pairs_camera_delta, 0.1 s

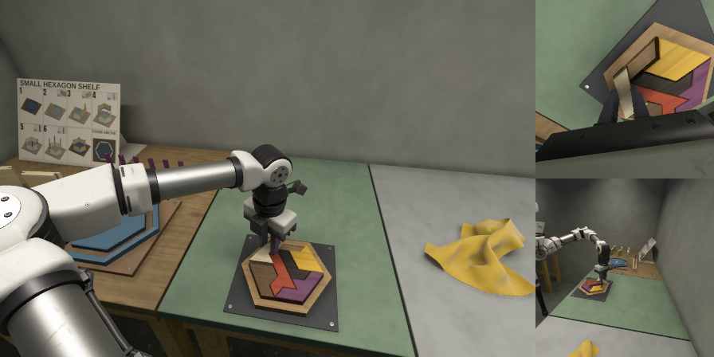R 3 158 610, -1 81 59, 77 38 -52, 22. Base. Camera 531, 0 -81 -59

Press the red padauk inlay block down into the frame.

position x=+0 y=+0 z=+0 grip=-22 | base forward=+0 left=+0 turn_left=+0.0
